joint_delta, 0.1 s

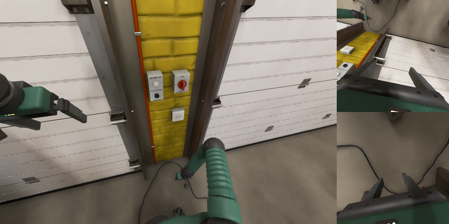R joints 41 86 16 99 23 -15 -45, 429 -330 132, 24 3 -97, 30 95 10, 62. L joints 2 -1 13 66 3 85 -4, 479 109 942, 48 -13 -87, 26 97 0, 110. Torso joints 197. Base. Head -29 40. Camera 107 -42 1194, 67 -37 -65, -48 -88 0

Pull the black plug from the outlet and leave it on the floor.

R527469455523461539468500 B500500500
